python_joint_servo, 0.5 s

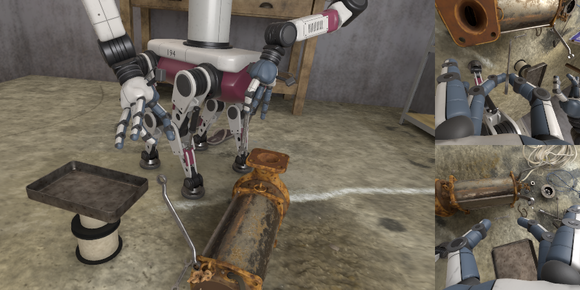R joints 59 77 65 101 -67 49 44, 349 -461 397, 64 5 -77, 27 -95 16, 47, tips 0 -40 145, 23 100 132, 0 25 147, -23 102 129. L joints 83 5 70 94 35 51 30, 376 -158 420, -3 -44 -90, 23 -88 42, 0, tips 0 8 144, 23 -89 140, 0 -7 146, -23 -80 144. Torso joints 10. Camera 851 -818 660, -61 68 -41, 72 69 7
right.servo_j([1.025, 1.335, 1.129, 1.759, -1.167, 0.860, 0.764])
right.gripper.move(0.047)
right.move_thumb(0.000, -0.040, 0.145)
right.move_index(0.023, 0.100, 0.132)
right.move_middle(0.000, 0.025, 0.147)
right.move_ring(-0.023, 0.102, 0.129)
left.servo_j([1.442, 0.083, 1.221, 1.649, 0.614, 0.885, 0.525])
left.gripper.move(0.000)
left.move_thumb(0.000, 0.008, 0.144)
left.move_index(0.023, -0.089, 0.140)
left.move_middle(0.000, -0.007, 0.146)
left.move_ring(-0.023, -0.080, 0.144)
torso.move(0.010)

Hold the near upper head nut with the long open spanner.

right.servo_j([1.025, 1.335, 1.128, 1.759, -1.168, 0.861, 0.765])
right.gripper.move(0.015)
right.move_thumb(0.000, -0.023, 0.144)
right.move_index(0.023, 0.103, 0.129)
right.move_middle(0.000, 0.014, 0.144)
right.move_ring(-0.023, 0.101, 0.131)
left.servo_j([1.292, -0.178, 1.161, 1.236, 0.613, 0.988, 0.579])
left.move_thumb(0.000, -0.020, 0.125)
left.move_middle(0.000, 0.036, 0.112)
left.move_ring(-0.023, -0.078, 0.145)
